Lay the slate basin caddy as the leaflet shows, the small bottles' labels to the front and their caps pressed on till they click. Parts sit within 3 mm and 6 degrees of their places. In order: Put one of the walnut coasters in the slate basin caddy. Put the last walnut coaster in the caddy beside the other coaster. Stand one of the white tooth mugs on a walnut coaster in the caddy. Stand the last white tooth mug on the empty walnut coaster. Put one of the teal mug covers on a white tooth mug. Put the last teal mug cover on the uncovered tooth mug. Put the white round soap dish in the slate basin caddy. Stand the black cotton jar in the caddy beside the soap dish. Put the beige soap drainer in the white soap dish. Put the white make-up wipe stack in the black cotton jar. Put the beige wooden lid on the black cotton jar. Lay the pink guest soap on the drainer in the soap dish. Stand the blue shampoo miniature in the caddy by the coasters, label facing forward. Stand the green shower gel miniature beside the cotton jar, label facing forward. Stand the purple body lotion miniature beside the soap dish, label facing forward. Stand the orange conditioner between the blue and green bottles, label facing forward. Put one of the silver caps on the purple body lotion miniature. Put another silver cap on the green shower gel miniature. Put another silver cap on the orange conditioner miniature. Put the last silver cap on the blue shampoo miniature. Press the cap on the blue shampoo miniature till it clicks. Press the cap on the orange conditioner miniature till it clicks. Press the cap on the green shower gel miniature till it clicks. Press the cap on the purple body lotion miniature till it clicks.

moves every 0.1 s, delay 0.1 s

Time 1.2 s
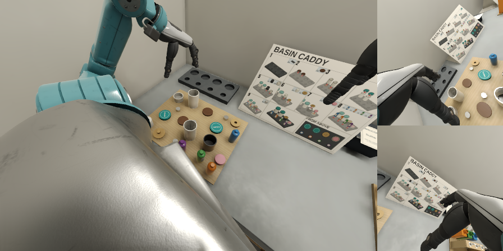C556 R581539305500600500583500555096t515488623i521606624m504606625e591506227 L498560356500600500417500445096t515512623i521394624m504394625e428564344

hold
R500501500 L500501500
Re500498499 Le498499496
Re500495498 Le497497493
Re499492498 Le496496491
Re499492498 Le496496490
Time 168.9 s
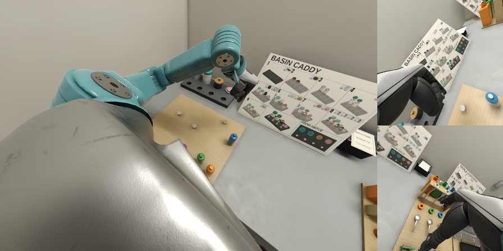C556 R634586209500600500583500556096t515488623i521606624m504606625e586574139 L548586336501600500409501459000t521456580i517452625m506456574e466574346

L500500499
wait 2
Lt500499508i499492502
Lt498508529i498473504
Lt496532543i498454502
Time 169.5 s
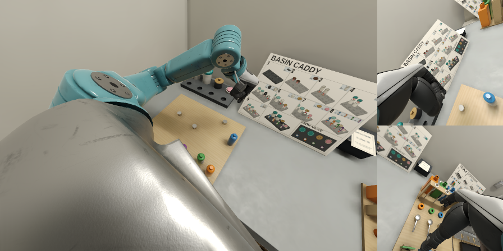C556 R634586209500600500583500556096t515488623i521606624m504606625e586574139 L548585335500600500409500460000t521456582i517451625m506456574e466574346

Lt494551534i499452497
Lt496547516i500467495
Lt498530501
Lt499514498
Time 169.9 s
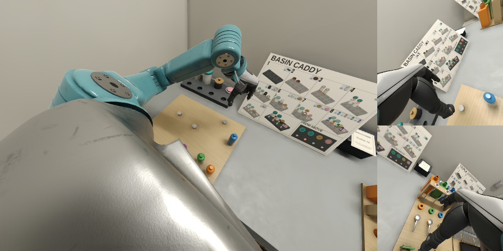C556 R634586209500600500583500556096t515488623i521606624m504606625e586574139 L548585335500600500409500460055t516499625i515400625m506456574e466574346

Lt500506499
hold
hold
L500505492t500498501i500506502
L500512483t500493502i500512502
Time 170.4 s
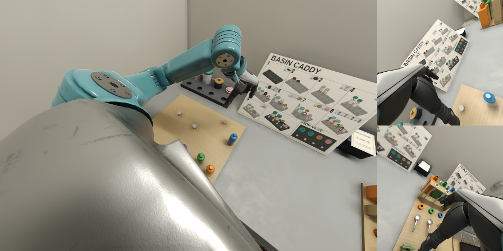C556 R634586209500600500583500556096t515488623i521606624m504606625e586574139 L548585335500600500409500460072t515513623i515395624m506456574e466574346

L501521472t500488501i500516501
L501528464t500488501
L501533462t500489500i500509499
L501533465t500494499i500510500
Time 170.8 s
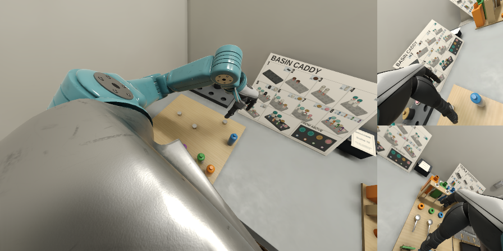C556 R634586209500600500583500556096t515488623i521606624m504606625e586574139 L549594325500600500409500460054t515503625i515411625m506456574e468579343

L500528476t500496498i500512500
L500521488500501500500t500492499i500505500
L500511496t500489500i500505500
L500504499t500488500
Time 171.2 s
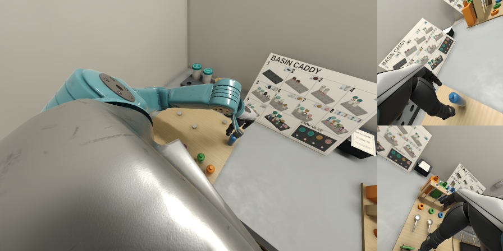C556 R634586209500600500583500556096t515488623i521606624m504606625e586574139 L549605314500600500408500460040t515494624i515422625m506456574e468587337

Lt500499500i500504500
Lt500496500i500509499m500500497
Lt500498500i500501500m500500501
Lt500497500i500501500m500500501
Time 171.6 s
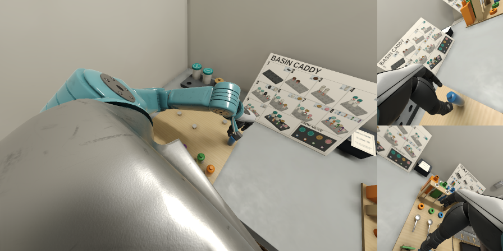C556 R634586209500600500583500556096t515488623i521606624m504606625e586574139 L549606314500600500408500460030t515486624i515425625m506456574e467587337

Lt500497500i500496500
Li500498500
hold
hold
L500507500
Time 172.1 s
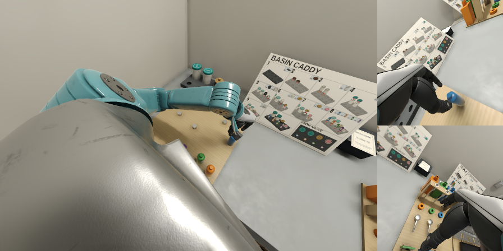C556 R634586209500600500583500556096t515488623i521606624m504606625e586574139 L549606314500600500408500460026t515482624i515425625m506456574e467587337

L500514500
L500518500
L500519500500499500500t500497500i500502500
L500518500t500495500i500504500
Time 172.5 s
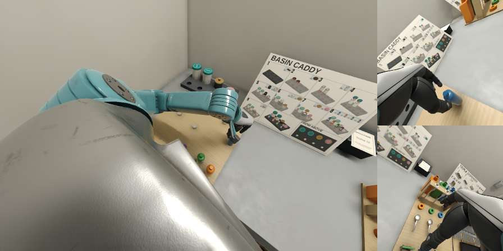C556 R634586209500600500583500556096t515488623i521606624m504606625e586574139 L549612314500600500408500460026t515482624i515425625m506456574e465588336

L500515500i500504500
L499509500t500496500i500504500
Lt500496500i500504500
Lt500496500i500504500
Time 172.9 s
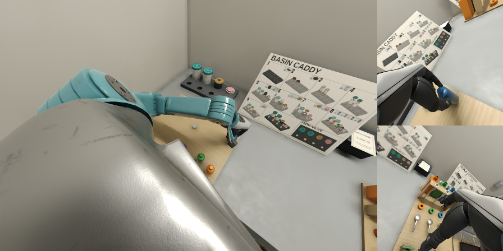C556 R634586209500600500583500556096t515488623i521606624m504606625e586574139 L549617314500600500409500459019t515477624i515429625m506456574e463590334

Lt500496500i500504500
Lt500496500i500504500
Lt500498500i500502500
Lt500494499i500505499m500500498
Lt500491498i501509498m500500497
Lm500500497
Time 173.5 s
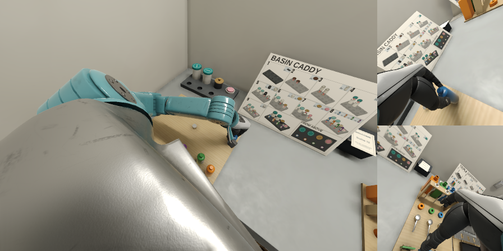C556 R634586209500600500583500556096t515488623i521606624m504606625e586574139 L549617314500600500409500459014t515474625i515432626m506456574e462590334

Lt501490498i501510498m500500497
L500499500m500500497
L500491500m500500497
L500482502500499500500m500500497
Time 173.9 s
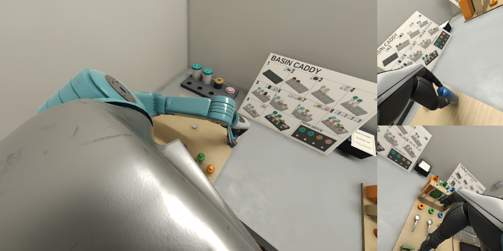C556 R634586209500600500583500556096t515488623i521606624m504606625e586574139 L549617314500600500409500459013t515473625i515433626m506456570e462590334

L496475512500495500500
L490473523500490500500m500500497
L484473534500487500500
L481476542500487501500m500500497
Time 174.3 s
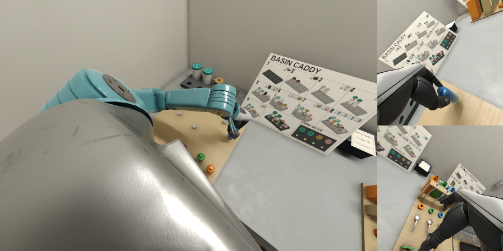C556 R634586209500600500583500556096t515488623i521606624m504606625e586574139 L547608319500600500412500453013t515473625i515433626m506456567e463587337

L480480545500487501500e476475516
L479482546501487500500e474474513
L479483547501487500500m500499498
L479485547500486500500
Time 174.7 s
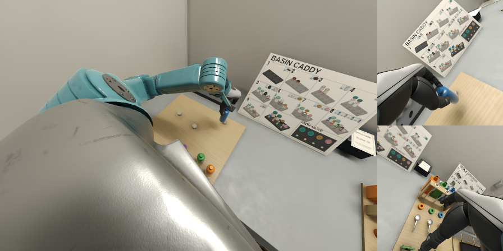C556 R634586209500600500583500556096t515488623i521606624m504606625e586574139 L538599337500600500422500437013t515473625i515433626m506456564e454577343

L479487548500485500500
L478490548500485500500
L478494548500484500500
L478496549501484500500
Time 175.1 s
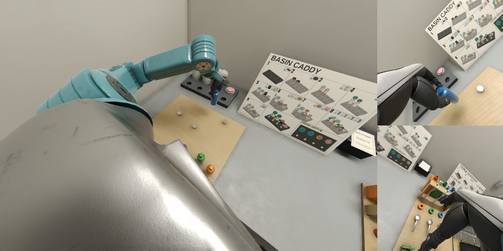C556 R634586209500600500583500556096t515488623i521606624m504606625e586574139 L530594355500600500435500424013t515473625i515433626m506455563e444568346

L478499549501485501500
L478502549501485501500
L478506549501484500500
L478509548501484500500
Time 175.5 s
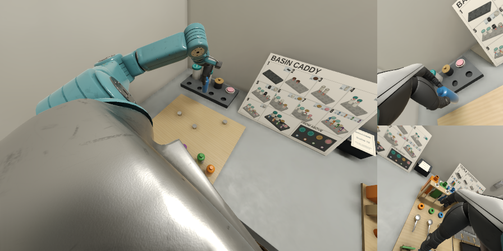C556 R634586209500600500583500556096t515488623i521606624m504606625e586574139 L521592376499600500454499411013t515473625i515433626m506455563e439562346

L479511548500486500500
L479513547500487500500
L479516547501487500500
L480518545501487500500
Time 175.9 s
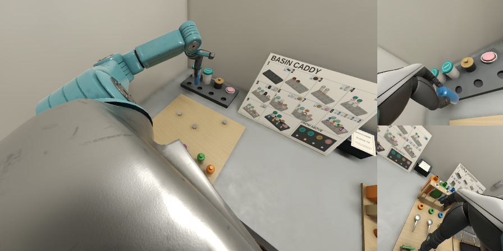C556 R634586209500600500583500556096t515488623i521606624m504606625e586574139 L511597399500600499477499403013t515473625i515433626m506455563e439563346

L482521542501486500500
L485523536501486500500
L490522523501490501500
L496518510
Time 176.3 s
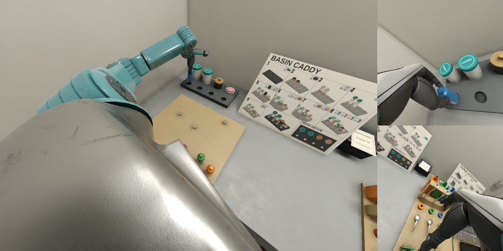C556 R634586209500600500583500556096t515488623i521606624m504606625e586574139 L503606417500600499497499400013t515473625i515433626m506455563e445567346

L500511502
hold
hold
hold
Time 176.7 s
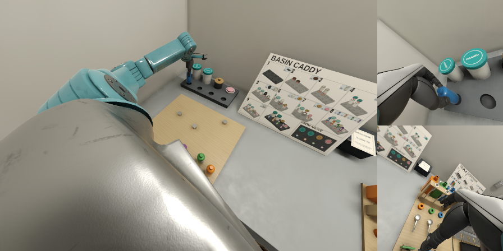C556 R634586209500600500583500556096t515488623i521606624m504606625e586574139 L501611420499600500501500400013t515473625i515433626m506455563e447569346

L500500500
L500499500
L500492500
L501483500
L502473501500497499500
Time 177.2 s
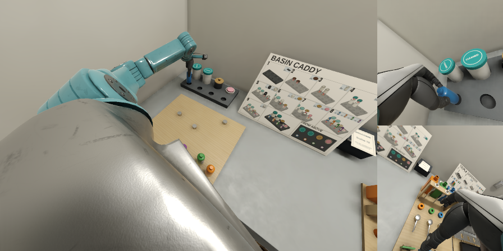C556 R634586209500600500583500556096t515488623i521606624m504606625e586574139 L501610419499600500501500400013t515473625i515433626m506455563e447568346

L503467503500493499500
L505464504500489500500
L507465504500486500500
L506472504500487500500
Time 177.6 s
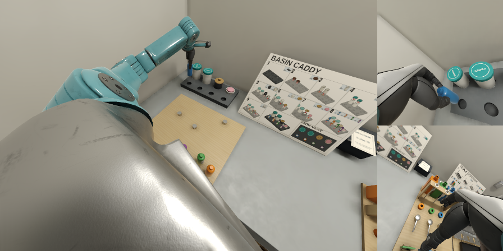C556 R634586209500600500583500556096t515488623i521606624m504606625e586574139 L502599420500600500507500400013t515473625i515433626m506455563e451565349

L504480503500491500500
L503490502
hold
L500500500
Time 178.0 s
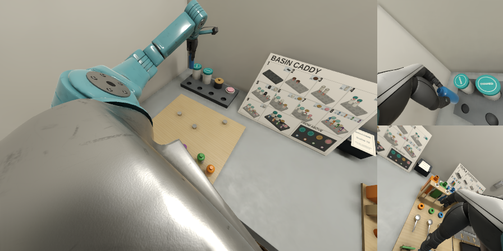C556 R634586209500600500583500556096t515488623i521606624m504606625e586574139 L505588422501600500523500403013t515473625i515433626m506455563e459563351

hold
L499501499
L498507499
L497515498
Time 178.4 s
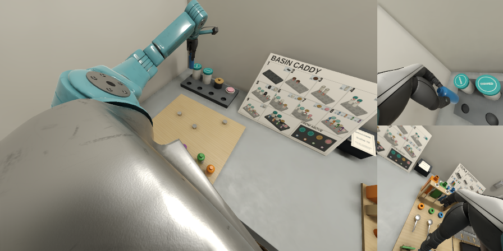C556 R634586209500600500583500556096t515488623i521606624m504606625e586574139 L505588422500600500523500403013t515473625i515433626m506455563e459563351

L495525497e487506496
L493533495
L493537495
L495537496501499499500
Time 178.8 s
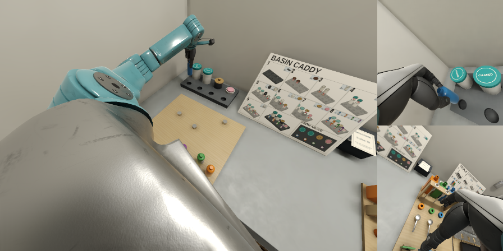C556 R634586209500600500583500556096t515488623i521606624m504606625e586574139 L503597420500600500523500403013t515473625i515433626m506455563e454565349

L497529498
L499519499500500500500
L500509500
hold
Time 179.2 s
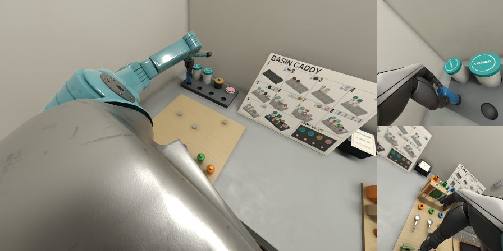C556 R634585209500600500583500556096t515488623i521606624m504606625e586574139 L501610419501600501524500403013t515473625i515433626m506455563e451570347

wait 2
L500500500
L500502500
L500505500
L500505500
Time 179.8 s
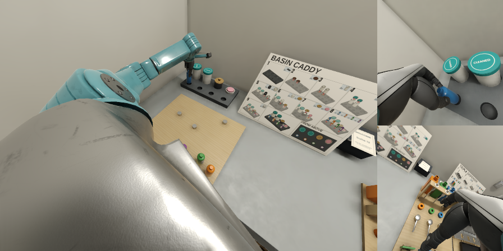C556 R634585209500600500583500556096t515488623i521606624m504606625e586574139 L501611419501600501524500403013t515473625i515433626m506455563e452570346

L501505500
L501505500
L500505500
L500505500
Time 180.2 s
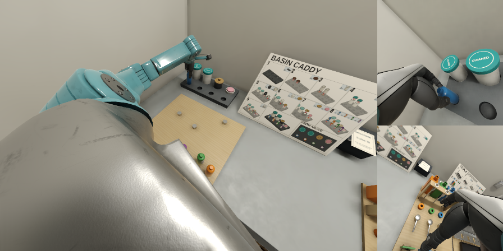C556 R634586209500600500583500556096t515488623i521606624m504606625e586574139 L501613419501600501524500403013t515473625i515433626m506455563e452571346

L500505500
L500505500
L499505500
L500505500
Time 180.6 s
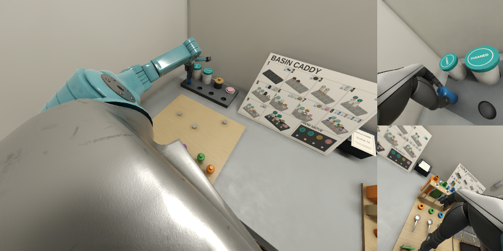C556 R634586209500600500583500556096t515488623i521606624m504606625e586574139 L501615419501600501524500403013t515473625i515433626m506455563e452572346

L500503500
hold
hold
hold
